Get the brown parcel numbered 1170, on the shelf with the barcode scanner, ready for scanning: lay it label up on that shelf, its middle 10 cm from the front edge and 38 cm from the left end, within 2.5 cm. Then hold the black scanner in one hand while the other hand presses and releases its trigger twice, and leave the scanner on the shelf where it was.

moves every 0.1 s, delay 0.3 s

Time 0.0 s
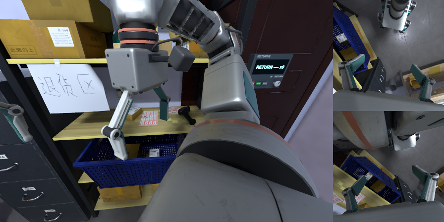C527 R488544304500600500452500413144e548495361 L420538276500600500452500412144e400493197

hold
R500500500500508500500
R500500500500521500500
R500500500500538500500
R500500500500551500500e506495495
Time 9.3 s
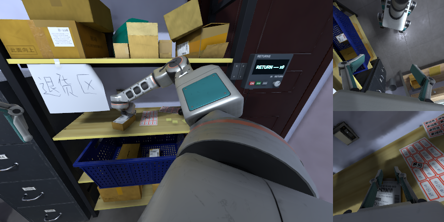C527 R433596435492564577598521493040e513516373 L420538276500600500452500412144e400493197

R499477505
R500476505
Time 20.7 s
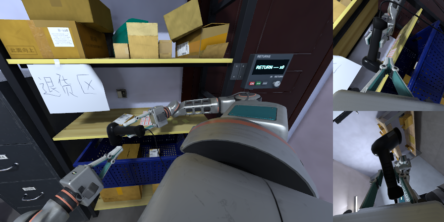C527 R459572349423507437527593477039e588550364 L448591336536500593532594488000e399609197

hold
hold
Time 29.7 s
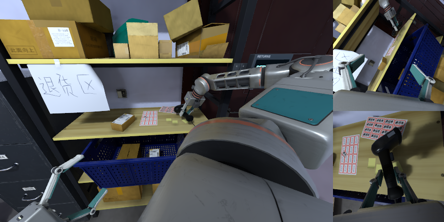C527 R532591420476587543595512528039e604515333 L438591311536501593532594487144e390606171

R507519508503501497500
R503513504
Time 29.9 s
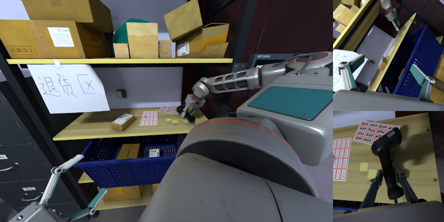C527 R536595425483586548596504526039e603513335 L438590311536501593532594487144e390607171

R501508502
R500503501500500500500
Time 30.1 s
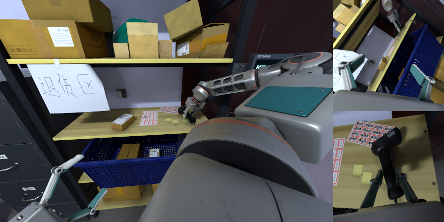C527 R538599427486585551597501526039e602513337 L438590311536501593532594487144e390606171

R501501500
hold
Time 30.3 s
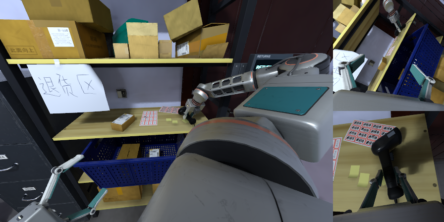C527 R538601428487585551597500525039e601514338 L438590311536501593532594487144e390606171

hold
hold
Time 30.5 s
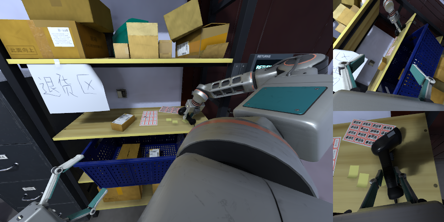C527 R538602428487585551597500525039e601514339 L438590311536501593532594487144e390606171

hold
hold
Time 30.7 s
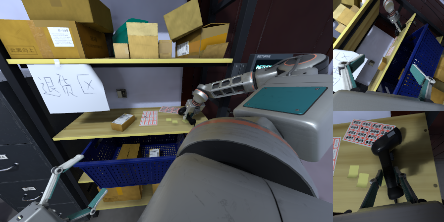C527 R538602428487585551597500525039e601514338 L438590311536501593532594487144e390606171

R500500500500500500540
hold
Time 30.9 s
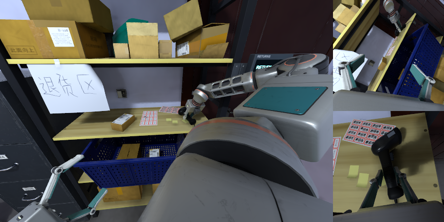C527 R538602428487585551597500525039e601514338 L438590311536501593532594487144e390606171

hold
hold
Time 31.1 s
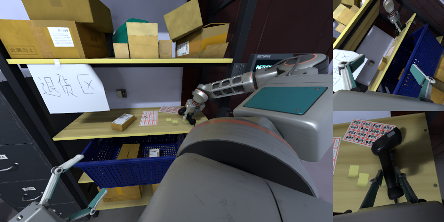C527 R538602428487585551597500525039e601514338 L438590311536501593532594487144e390606171

hold
hold
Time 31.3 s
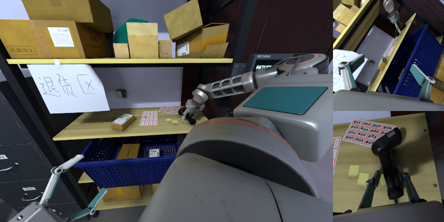C527 R538602428487585551597500525071e601514338 L438590311536501593532594487144e390606171

R500499500
R500496498
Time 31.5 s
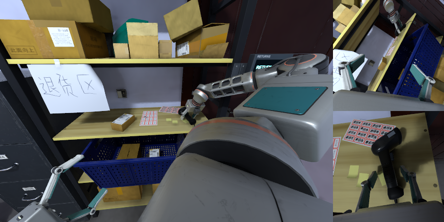C527 R538602428487585551597500525080e601514338 L438590311536501593532594487144e390606171

R501492497500500500505
R501485493
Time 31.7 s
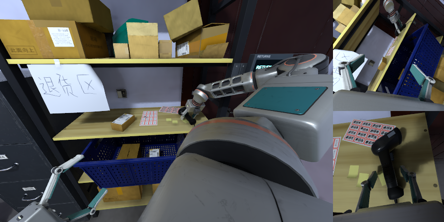C527 R538602428487585551597500525080e601514338 L438590311536501593532594487144e390606171

R502478490500500500509
R500471484e506490481
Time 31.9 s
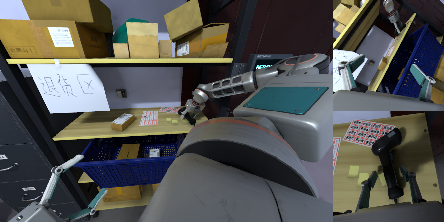C527 R538601428487585551597500525080e601514338 L438590311536501593532594487144e390606171

R498469478500500500528
R491471471
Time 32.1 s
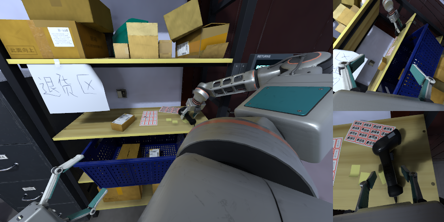C527 R539600427487585551597500525085e601513337 L438590311536501593532594487144e390606171

R487476466500500500540
R483483464499500500526
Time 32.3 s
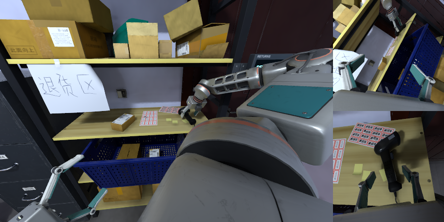C527 R539595425487585551597500525090e602511334 L438590311536501593532594487144e390606171

R483488467e504497487
R486493474e506505493
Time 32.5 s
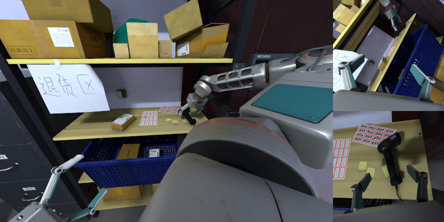C527 R538590420487585552597500525118e603509330 L438590311536501593532594487144e390606171

R491496483e507509497
R496498491500500500500e505507499
